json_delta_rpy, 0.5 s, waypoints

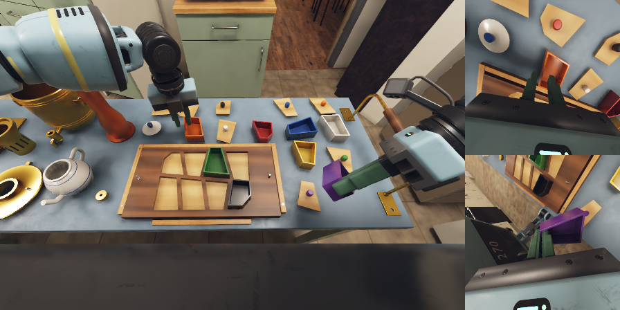R 321 -181 924, -16 61 -77, 60 -56 -57, 2. L 572 145 802, 0 0 -100, 23 -97 0, 22. Base. Head 0 58. Camera 212 0 1198, 52 0 -85, 0 -100 0

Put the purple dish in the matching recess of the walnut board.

{"right": {"position": {"x": 0.1, "y": 120.0, "z": -30.0}, "rotation": {"roll": -12.8, "pitch": -12.9, "yaw": 26.0}, "grip": 0.00}, "left": {"position": {"x": -0.8, "y": -0.8, "z": -0.1}, "rotation": {"roll": -0.1, "pitch": 0.0, "yaw": 0.0}}, "base": {"forward": 0.0, "left": 0.2, "turn_left": 0.0}, "head": {"pan": -0.8, "tilt": -0.4}}
